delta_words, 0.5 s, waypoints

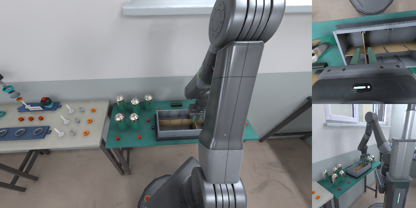R 233 651 446, 0 100 0, -100 0 -4, 22. Base. Camera 745, 0 75 66, 100 0 0

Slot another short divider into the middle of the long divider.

R right 41 up 37 away 31 cw 18 B500500500
